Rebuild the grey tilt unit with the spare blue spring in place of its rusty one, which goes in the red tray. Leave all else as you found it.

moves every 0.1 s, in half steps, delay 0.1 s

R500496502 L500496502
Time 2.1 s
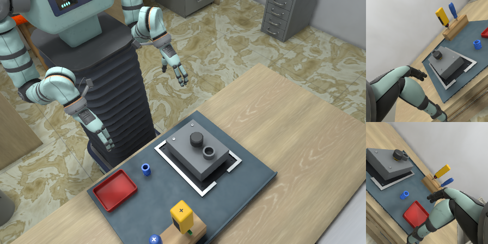C552 R423668367500600500570500429081t513490603i518589604m503590605e354662417 L477662427500600500430500571081t513510603i518411604m503411605e438662498

hold
Re506508499 Le497508493
Re511514498 Le496512489
L500498502
hold
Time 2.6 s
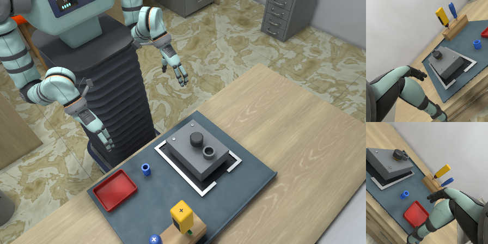C552 R423668367500600500570500429081t513490603i518589604m503590605e355664417 L477663427500600500430500571081t513510603i518411604m503411605e438663497

hold
hold
hold
hold
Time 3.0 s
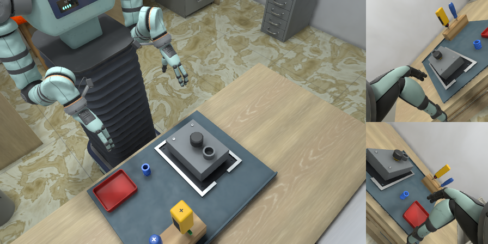C552 R423668367500600500570500429081t513490603i518589604m503590605e355664417 L477662427500600500430500571081t513510603i518411604m503411605e437663496

hold
Le516506503
hold
hold
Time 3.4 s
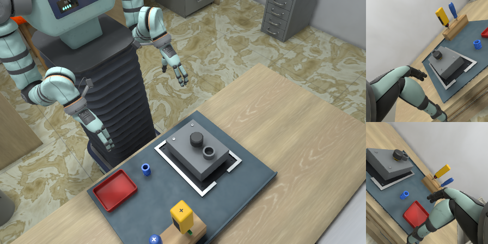C552 R423668367500600500570500429081t513490603i518589604m503590605e355664417 L477663427500600500430500571081t513510603i518411604m503411605e439664497

hold
hold
hold
B508497498
B522492494
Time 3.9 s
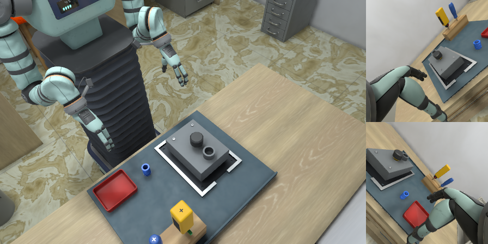C552 R423668367500600500570500429081t513490603i518589604m503590605e355665417 L477662427500600500430500571081t513510603i518411604m503411605e439664497

B535487490
B543483487
B544483487
B537486489
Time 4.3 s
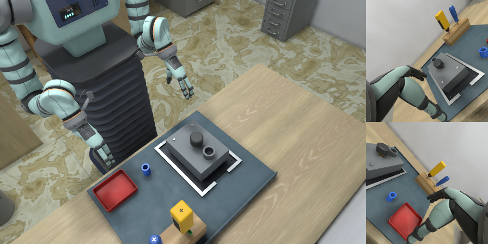C552 R427668350500600500568500426081t513490603i518589604m503590605e360665404 L483663408500600500432500573081t513510603i518411604m503411605e446664482

R494494509 B524491493
hold
hold
hold
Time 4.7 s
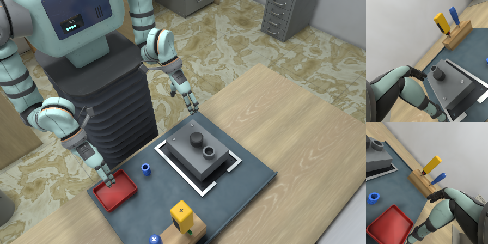C552 R428668340500600500567500425081t513490603i518589604m503590605e362665394 L485663397500600501433499575081t513510603i518411604m503411605e450664470

hold
hold
hold
hold
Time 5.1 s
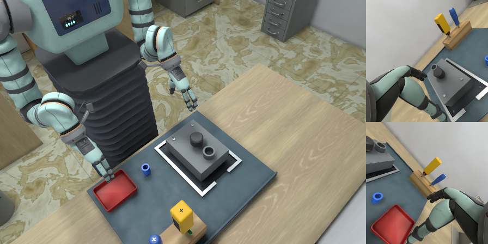C552 R428668342500600500567500425081t513490603i518589604m503590605e363665394 L485662398500600500433500575081t513510603i518411604m503411605e451664470

hold
hold
hold
L503494495500508500500t500497501i500503501m500504500e525500499
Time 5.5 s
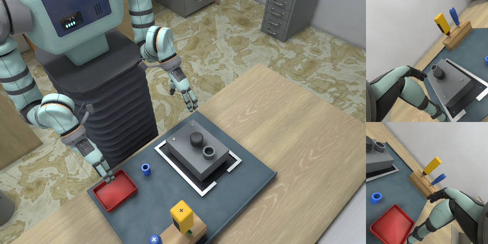C552 R428668342500600500567500425081t513490603i518589604m503590605e363665394 L485662398500600500433500575081t513510603i518411604m503411605e451664470

L507492485500518500500t500491501i500509501m500509500e547498500
L510488482500526500500t500488501i500511501m500512500e559494501
L513484480500532500500t500488500i500512500m500512500e567490500
L511482480500534500500t500496500i500501500m500501500e574484500
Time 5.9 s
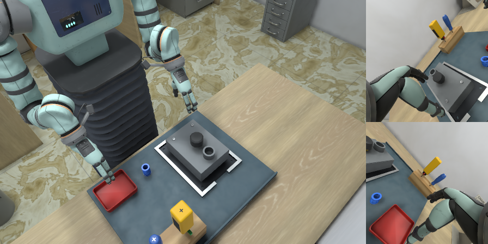C552 R428668341500600500567500425081t513490603i518589604m503590605e363665394 L487661395500600501446500584067t513501605i518421606m504420605e459663470

L511482480498534502500t500486500i500509500m500505500e576480500
L511484478498534502500t500498500i500500499m500501500e575476502
L511484478500534500500t500487500i500508500m500505500e574472500
L511484478500534500500t500504500i500499500m500502500e559472494
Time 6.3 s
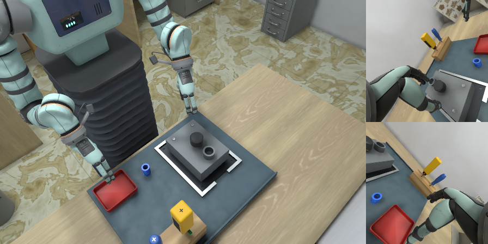C552 R428668342500600500567500425081t513490603i518589604m503590605e363665394 L489658389500600500470500595053t513492605i518427605m504425605e476659470

L511484478498534502500m500501500e541478489
L511482478498534502500e532478484
L511482478500534500500e529478480
L511484478500534500500
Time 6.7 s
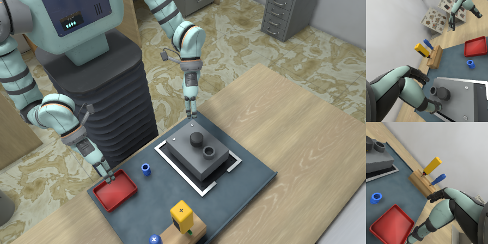C552 R428668342500600500567500425081t513490603i518589604m503590605e363665394 L492654384500600500496500600055t513494605i518427606m504426605e486653467

L511486478500534500500
L511484478498534500500
L511484480498532500500
L508486481500530500500
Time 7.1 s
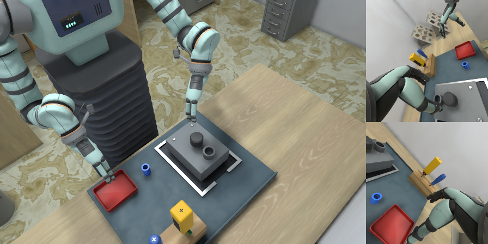C552 R428668342500600500567500425081t513490603i518589604m503590605e363665394 L495652379500600500522500597056t513495605i518427606m504426605e492648462

L505488485500532500500
L504492493500558500500e517470471
L500494500500590500500e521458462
L500496502500604500500
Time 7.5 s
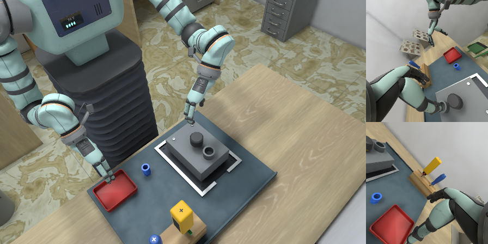C552 R428668342500600500567500425081t513490603i518589604m503590605e363665394 L496650376500600501558500581056t513495605i518427606m504426605e496641456

L500498502500606500500
L498496502500606502500
L496494501500606502500
L496496501500606500500e506402436
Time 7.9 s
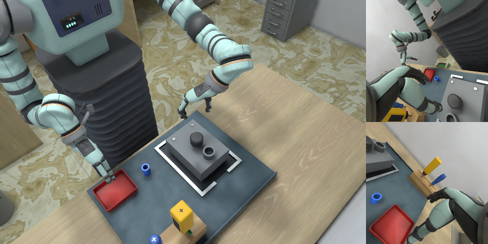C552 R428668342500600500567500425081t513490603i518589604m503590605e363665394 L496650376500600500599500512056t513495605i518427606m504426605e501627445

L498496502500598500500e499400440
L502494502500558500500
L500494502498518500500
hold
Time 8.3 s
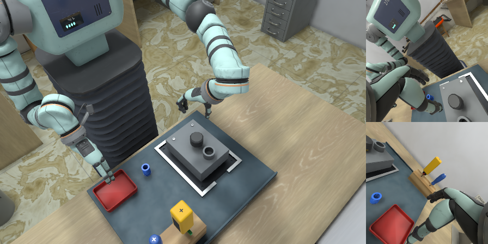C552 R428668341500600500567500425081t513490603i518589604m503590605e363665394 L496650375500600500590500456056t513495605i518427606m504426605e501609433

hold
L499498504
hold
L497496503
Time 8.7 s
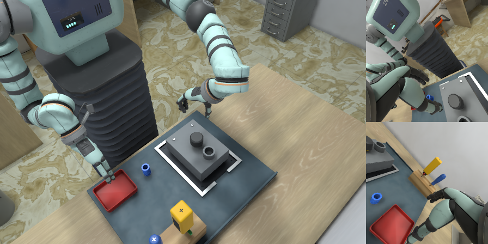C552 R428668342500600500567500425081t513490603i518589604m503590605e363665394 L496650376500600500590500456056t513495605i518427606m504426605e501609433

L495496505
hold
hold
hold
R500502502e503502503 L500502502
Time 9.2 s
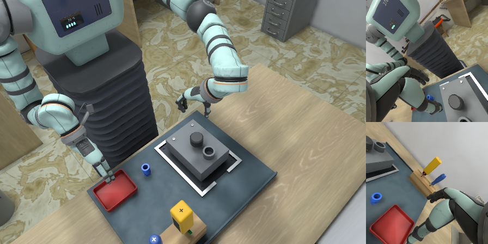C552 R428668342500600500567500425081t513490603i518589604m503590605e363665394 L496650376500600500590500456056t513495605i518427606m504426605e502610434

R500514502e514516511 L500514502502500500500e507500497
R500530502e523536517 L500530502e515512499
R500544502e524548520 L500544502e516534499
R500550500e520548521 L500550500e516544501
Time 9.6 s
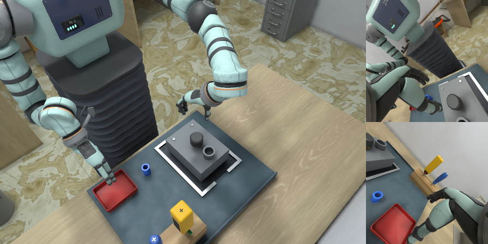C552 R428672342500600500567500425081t513490603i518589604m503590605e365669397 L496654376500600501590501456056t513495605i518427606m504426605e503611433

R500548502500500500500e519546518 L500548502e514542501
R498538502e519542514 L499538504e516540501
R498532502e522540511 L497532503e516538499
R500534502e524540513 L498534502e516538499
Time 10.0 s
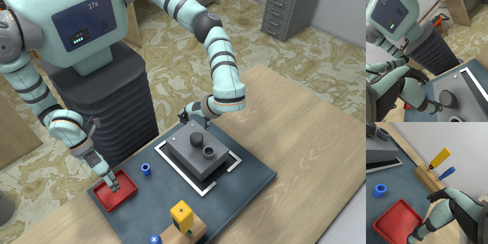C552 R428683341500600501567500425081t513490603i518589604m503590605e369679401 L496666376500600501590501456056t513495605i518427606m504426605e507621434

R500534502e527540516 L500534502e516536499
R500524502e535538518 L500524502e520530500
R500508502e539526517 Le518514500
Re527508510
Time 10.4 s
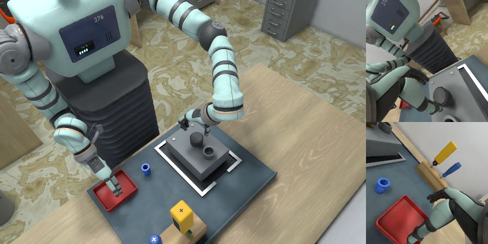C552 R428691341500600500567500425081t513490603i518589604m503590605e375688405 L496673376500600501590501457056t513495605i518427606m504426605e512629435

L497494503
hold
hold
L498510502498512500500m500501500
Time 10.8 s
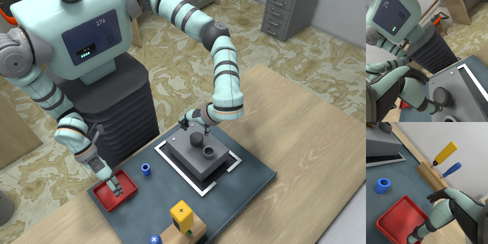C552 R428691342500600500567500425081t513490603i518589604m503590605e378689407 L496673376500600501590500456056t513495605i518427606m504426605e513629435

L500520500498524500500t500499500i500501500
L500524500500528500500t500490500i500506500m500504500
L498524502500528500500t500500499i500499500m500501500
L497522503500528500500t500491499i500506499m500504499
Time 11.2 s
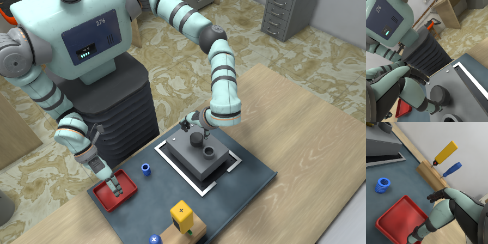C552 R428691342500600500567500425081t513490603i518589604m503590605e378689407 L496677376500600500583500444052t513493605i518428606m504428605e510630432

L498522502498526498500t500500499i500502500m500503500
L498524502498518498500t500494500i500508500m500508500
L498522502500510500500t500500501m500511500
L499514504t500500501i500505500m500505500
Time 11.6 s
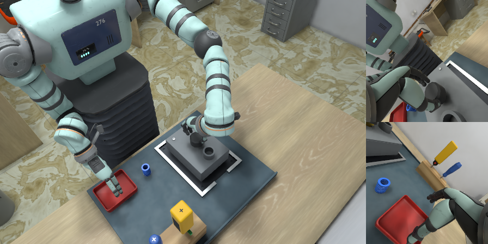C552 R428691342500600500567500425081t513490603i518589604m503590605e378689407 L496682376500600499571500429044t513490604i518433605m504432605e507632429

L497502503500502500500i500501500m500499500
Lt501487498i500507498m500501499
Lt501474495i500514497m500506498
Lt502466490i499519495m500510497
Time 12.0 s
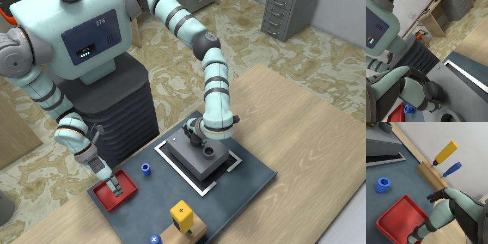C552 R428691342500600500567500425081t513490603i518589604m503590605e378689407 L496684376500600500569500428041t513490605i518437605m504437605e506633428

Lt502468491
L497498503500496500500t502468490i499521494m500511497
L498498502500484500500
L496498501500466500500
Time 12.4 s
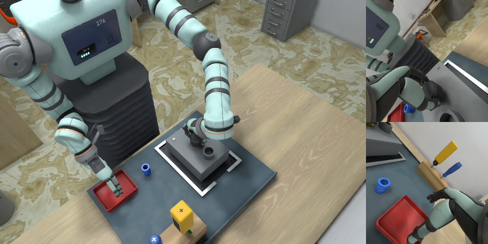C552 R428691342500600500567500425081t513490603i518589604m503590605e378689407 L496684376500600500570500429037t513487605i518438605m503438604e506633429

L497498503500446500500
L498498502500426500500
L498498502500408500500
L498498502498398500500
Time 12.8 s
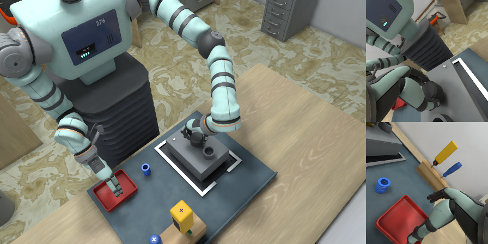C552 R428691342500600500567500425081t513490603i518589604m503590605e378689407 L496684376500600500592500461036t513487604i519438605m503439605e511636436

L500498502498394500500
L500498502500392500500
L500498502500390500500e521526584
L500498502498390500500t504469491i498519495m501510497
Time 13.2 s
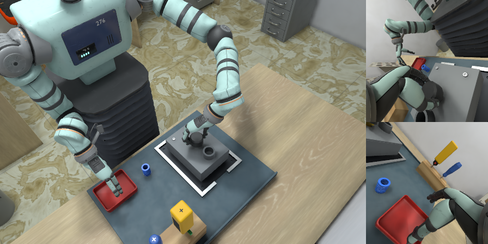C552 R428691342500600500567500425081t513490603i518589604m503590605e378689407 L496684376501600501592499540036t512487604i519438605m503438605e519643454

L501498504498392500500
L501498504500392500500e506510540
L499498504500392500500
L499498504500392500500
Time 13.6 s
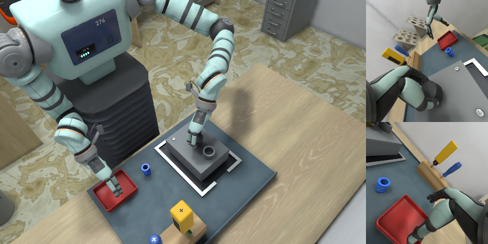C552 R428691341500600500567500425081t513490603i518589604m503590605e378689407 L496684376500600501532499595036t512486604i517437605m503437605e522646468

L499498504500392500500t504471492m501512497
L499498504500390498500e467536452
L499498504500390498500
L499498506502394498500t501479495i500516496m501509498
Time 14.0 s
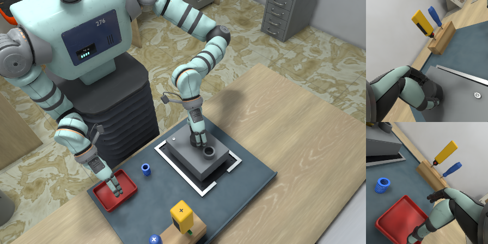C552 R428691341500600500567500425081t513490603i518589604m503590605e378689407 L496684376499600500452499587036t513486604i517436605m503437605e517652463

L497498505502412498500t500493499i500506499m500503499
L497498503500444498500t499501500i499500500m500499500
L497498503500510498500t499501500i499499500m500499500
L497498505502574498500t499502500i499499500m500498500
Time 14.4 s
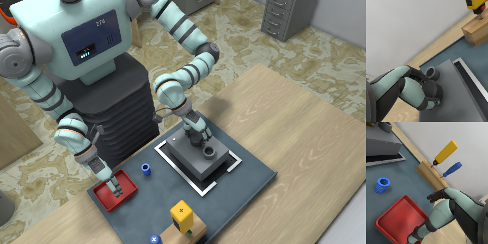C552 R428691341500600500567500425081t513490603i518589604m503590605e378689407 L496684376499600500409499541039t514487605i518435605m503436605e507659451

L499500504502604500500t499502500i500499500m500498500
L500498502500610500500t499506500i500496500m500495500
L498496502500610500500i500494500m501493500
L498496502500610500500m501494500
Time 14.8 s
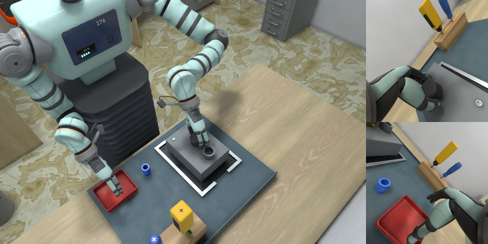C552 R428691342500600500567500425081t513490603i518589604m503590605e378689407 L496684376500600501455499589045t513489605i517431606m503432605e518651463

L500496500500610500500t500501500i500498500m501498500
L500496500500610502500i500502500m500502500
L502496500500608502500t500499500
L500496498500608502500e490494451
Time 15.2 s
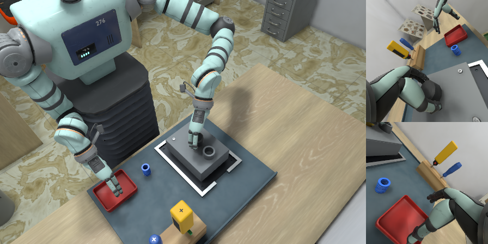C552 R428691342500600500567500425081t513490603i518589604m503590605e378689407 L496685376501600501536498593053t513493605i517427606m504428605e523644467

L498496500500610502500
L498496500500610500500
L498496500500608500500
L496496501500608500500
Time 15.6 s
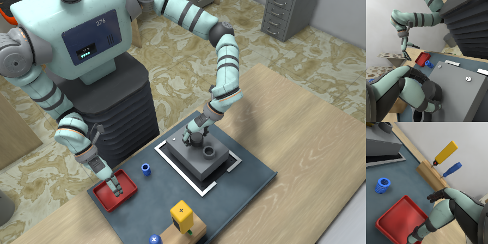C552 R428691342500600500567500425081t513490603i518589604m503590605e378689407 L496685376500600500594500535051t513492605i517429606m503429605e520641454

L498496502500608498500
L500496502500606498500t500498500i500502500m500503500
L500496502500592498500t500495500i500507500m500505500
L500496502501572496500m500505500
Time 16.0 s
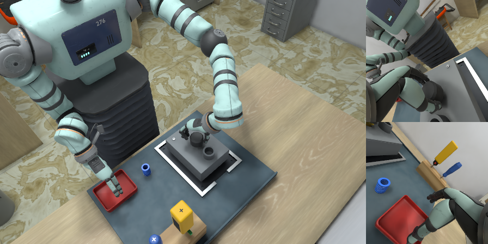C552 R428691342500600500567500425081t513490603i518589604m503590605e378689407 L496684376499600499589501455050t513492605i517429606m503430605e511635435

L500496502501540496500t499500500m500505500
Lt499500500m500502500
L499498504500502498500t500491499i500505499m500502499
Lt501478496i500514497m500506498
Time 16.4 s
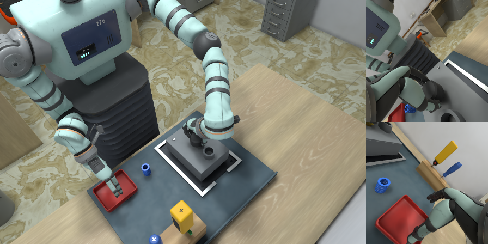C552 R428691341500600500567500425081t513490603i518589604m503590605e378689407 L496684376499600500570500428042t513490605i517435606m503436605e506632428

L498498502500492498500t502469492i500519495m500509497
L498496502500454498500t502474494i500516496m500507498
L497496503500412500500t502476495m500507499
L499496504498394500500t503478495i499514497m500506499
